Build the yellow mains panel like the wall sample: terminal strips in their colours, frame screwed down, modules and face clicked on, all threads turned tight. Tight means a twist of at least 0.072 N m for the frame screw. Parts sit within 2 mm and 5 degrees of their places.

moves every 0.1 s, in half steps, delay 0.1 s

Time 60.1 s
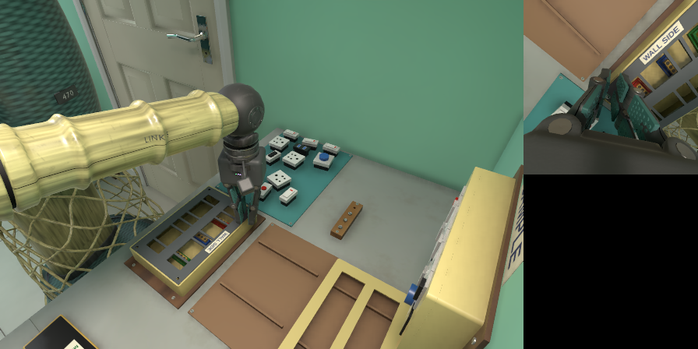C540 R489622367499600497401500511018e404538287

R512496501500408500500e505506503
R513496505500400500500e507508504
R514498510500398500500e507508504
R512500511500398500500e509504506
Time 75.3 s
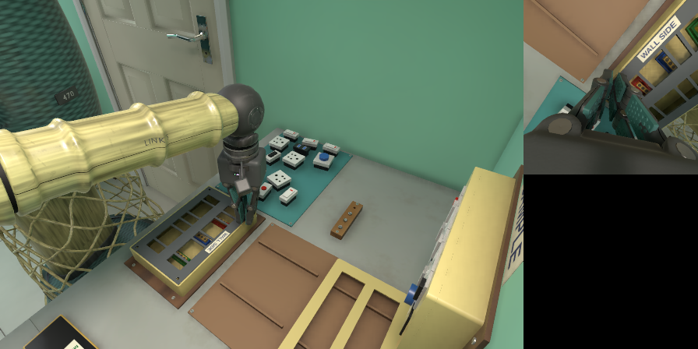C540 R488622367499600498403500522008e404540287

hold
hold
hold
hold
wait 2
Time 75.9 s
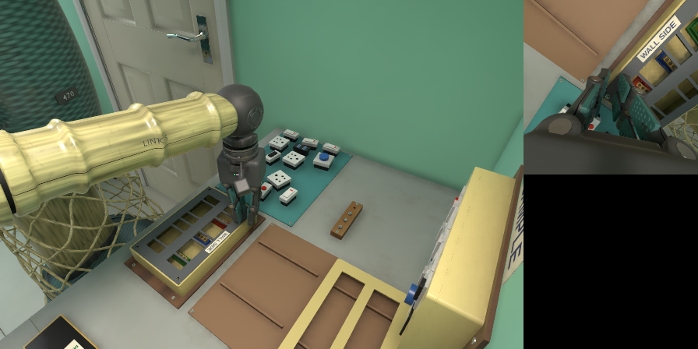C540 R488622367500600498403500523017e403540286

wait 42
R500502500
R499488502
R506474502498494499500
R528472505498466499500e515490512
R547480510499436502500e529498522
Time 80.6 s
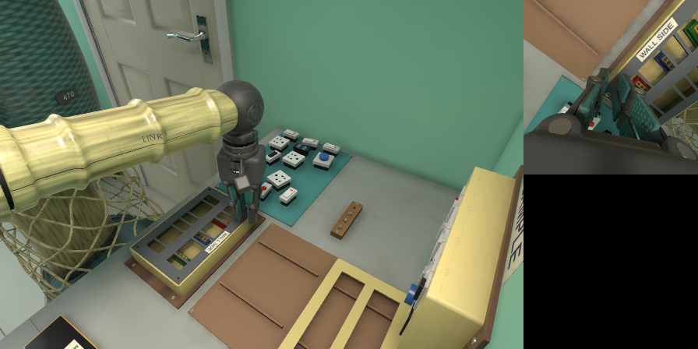C540 R489619367500600498402500521017e404538287

R561492512501420502500e538506528
R567496511499412502500e543508534
R567498511500408500500e544510536
R569500512500408500500e542514536
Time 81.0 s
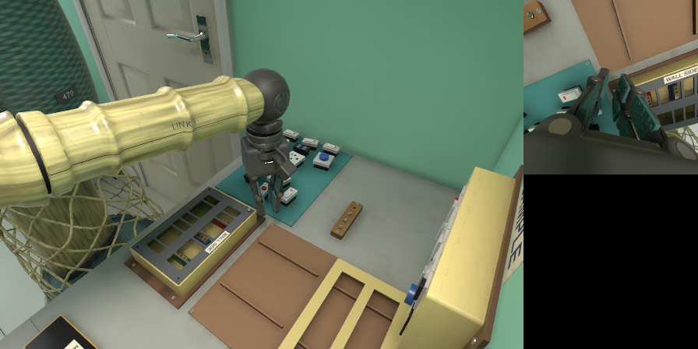C540 R501617369500600498406499466017e411539293

R569500512500410500500e539512535
R567500511500410500500e541508540
R569498512500408500500e543514542
R569498512500408500500e539512541
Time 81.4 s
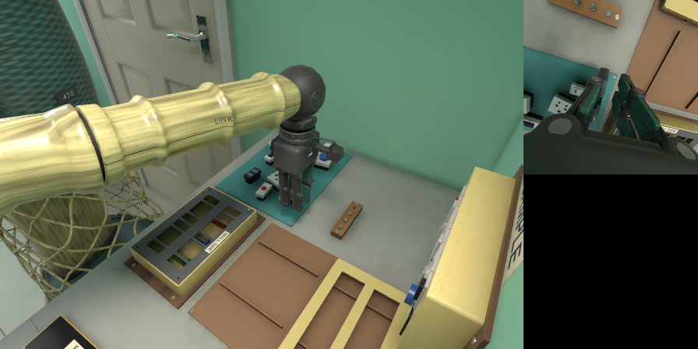C540 R516617371500600498449499414017e420541301

R569500512500408500500e538514543
R569500512500408500500e541512548
R567500513500408500500e541514550
R567498511500410500500e538512551
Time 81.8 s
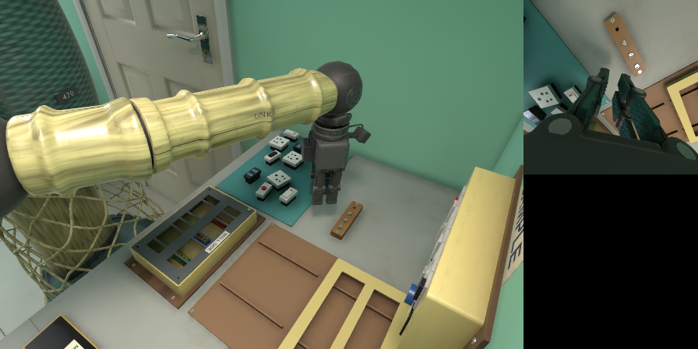C540 R531617374500600499515499401017e430545311

R565502511500412500500e538516553
R555512510501426498500e532518545
R543528509501442498500e525524538
R526536505500466500500
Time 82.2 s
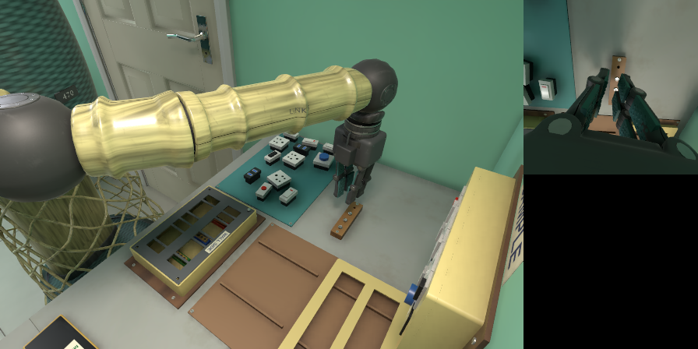C540 R545618376500600500570500429017e438548322

R510536501
R500526500499498498500
hold
hold
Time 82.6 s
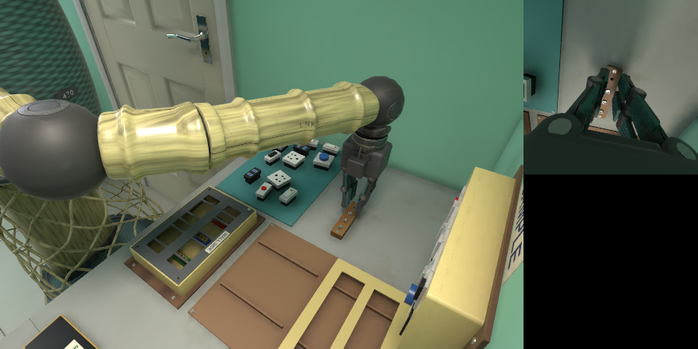C540 R548625377499600500580501440017e440552326

hold
R502510501
R502518501
R499520502
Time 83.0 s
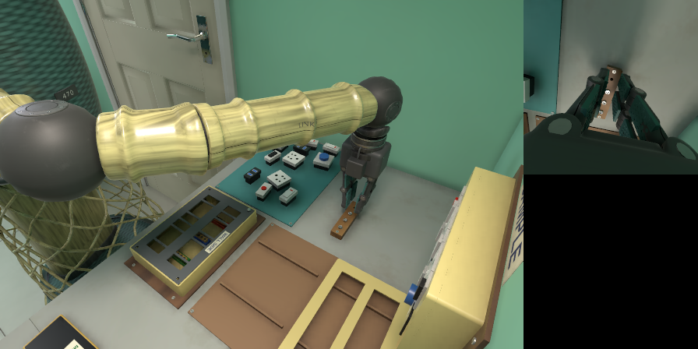C540 R548626377500600500580500440017e440552326

R500516500
R498510499
hold
R500502500500500500483
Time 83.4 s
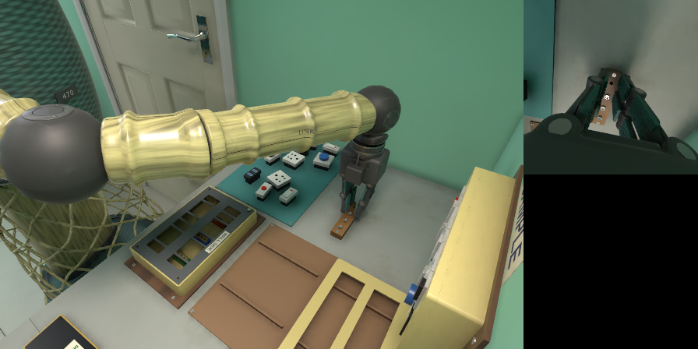C540 R548629377500600500580500440017e440553326

hold
hold
hold
hold
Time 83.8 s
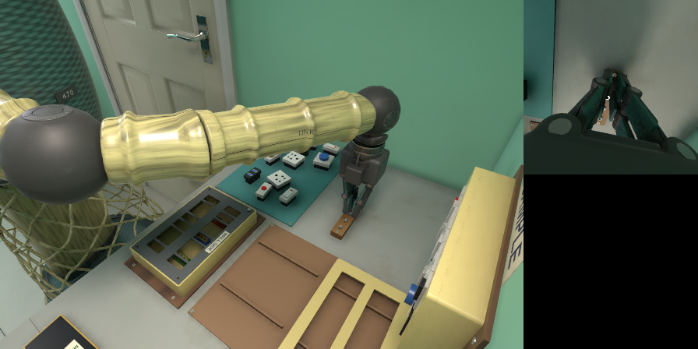C540 R548629377500600500580500440008e440554326

hold
R500486500
R500468500e495488495
R496446501e496482493
R488436499500496500500
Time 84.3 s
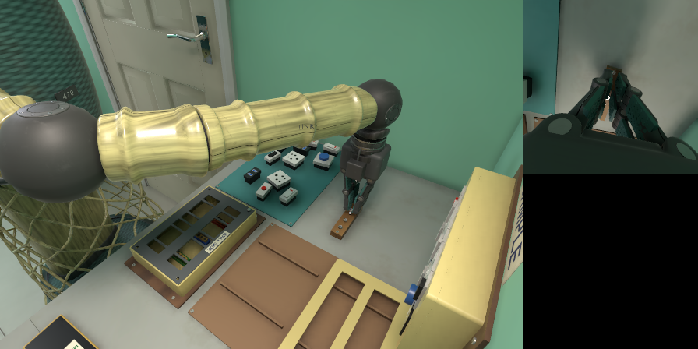C540 R548625377500600500580500440008e440552326

R471438492500480500500
R446452486499464502500
R421474479501448502500e450486429
R403492475501438502500e439496418
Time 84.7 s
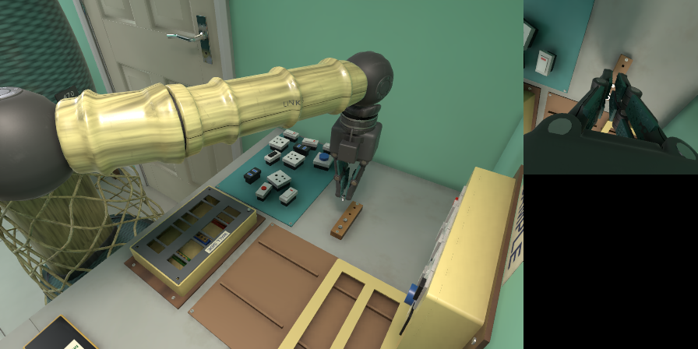C540 R540613375501600499590499457008e435545319

R396500471501434502500e433502416
R395500473501432502500e431502422
R395502473499432502500e430500428
R395502473499434502500e430498434
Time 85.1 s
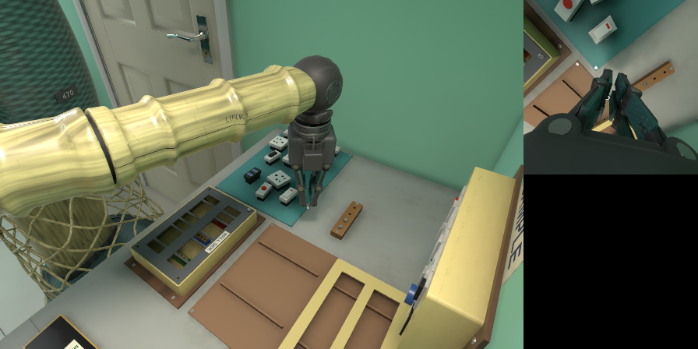C540 R520612369501600500600499498008e421544301

R395502473501434504500e429502438
R395502473501432504500e428504442
R395504475499432502500e422500443
R395502473499432502500e421500446
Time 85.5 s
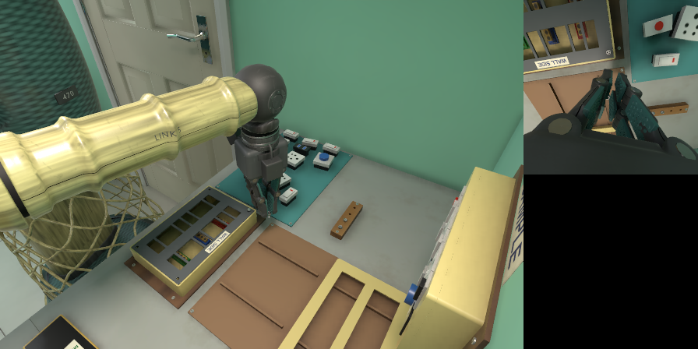C540 R495613363501600500585499552008e405544287

R395500473501434504500e420502450
R395502473501434504500e416504451
R395502473499432502500e413504455
R394502472499432502500e410504458
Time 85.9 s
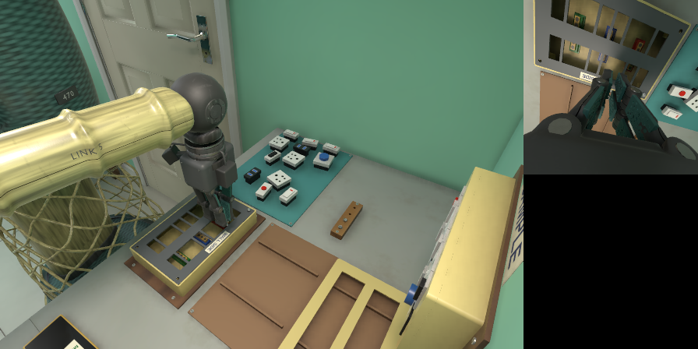C540 R473613357501600500550500586008e387544276

R395502475501434502500e407504461
R397500475501434502500e406508465
R395500473499432502500e401510468
R395502473499432502500e399506474
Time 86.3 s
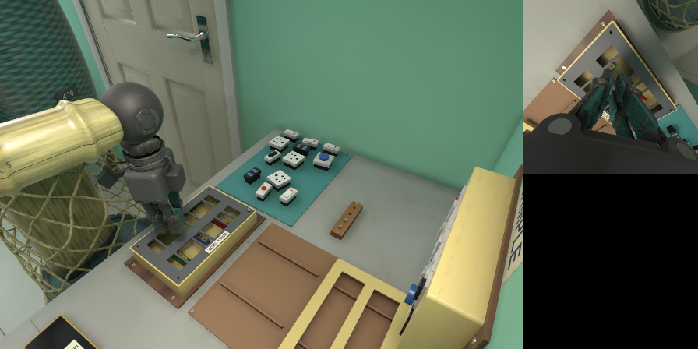C540 R450612351501600500503500600008e367546268

R401506474499436502500e400508478
R413510477499444502500e413510486
R446522486499466504500e449512491
R481530495
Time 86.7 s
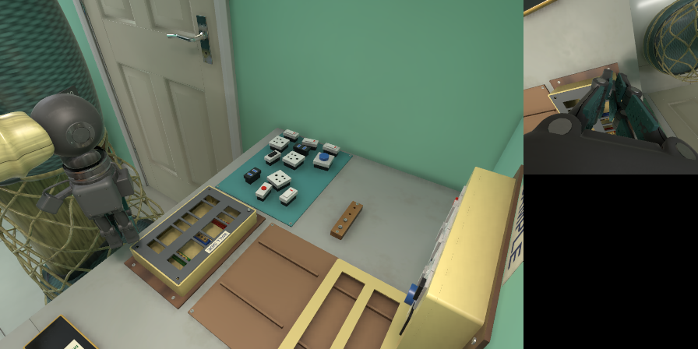C540 R430614346501600500460501592008e346547263

R499522502499498502500
hold
hold
hold
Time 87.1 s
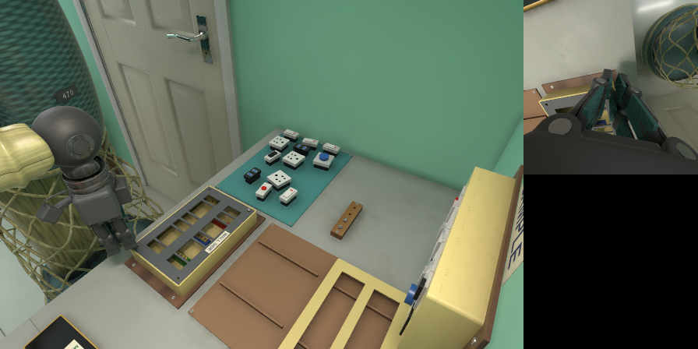C540 R429618346500600500458500591008e344549262

R503502503
R507504504
R505508503
R503514503
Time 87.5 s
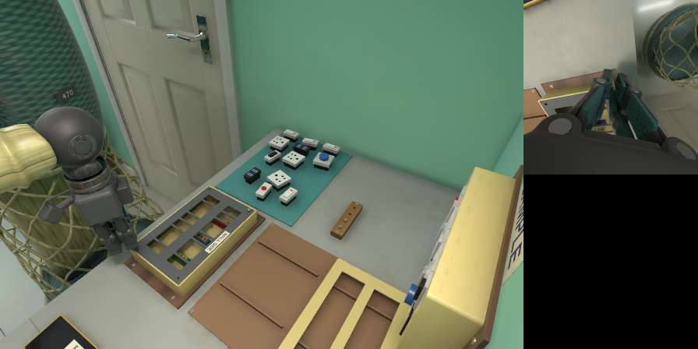C540 R430618346500600500458500591008e345549263

R500514500
R500512500
R500508500
R500504500500500500500
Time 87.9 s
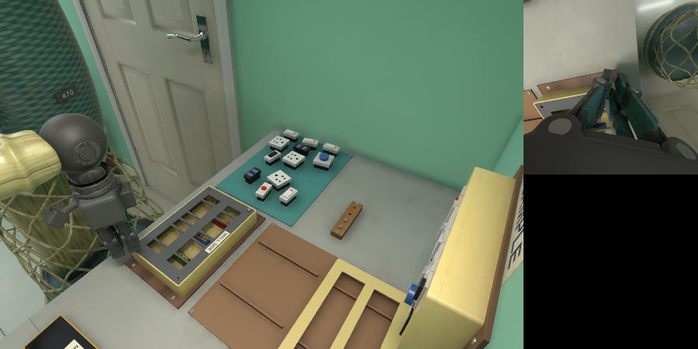C540 R430621347500600500458500591008e345550263

hold
hold
R499504504500524500500
R498504508500552500500e506504502
R499504512500576500500e512508503
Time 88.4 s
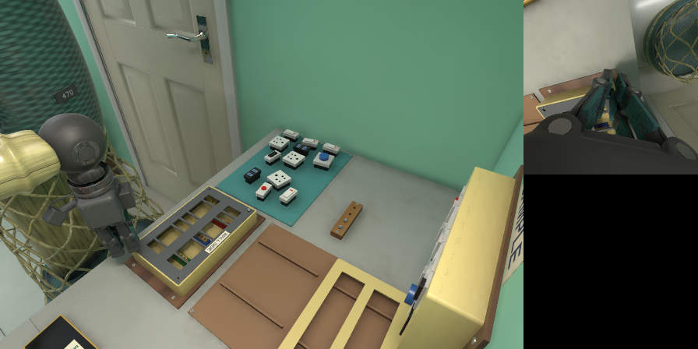C540 R430621347500600500469500595008e345550263

R500504515500592500500e515508504
R502504515500600500500e514508502
R507504514500602500500e518504503
R509504515500602500500e522502504
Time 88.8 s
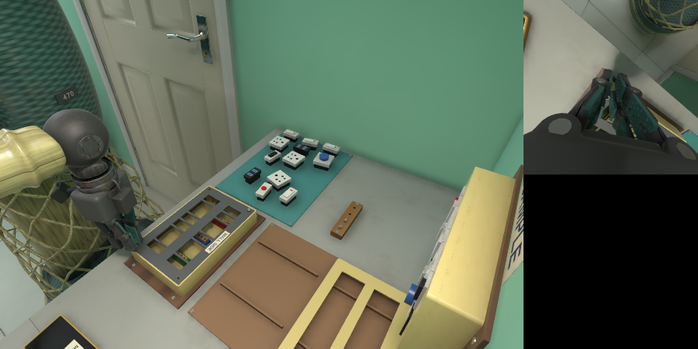C540 R430621350500600500536500593008e348551263

R512504511500600500500e520502503
R512504509502600501500e517504505
R515504506501602498500e515506504
R515504504501604498500e514508504
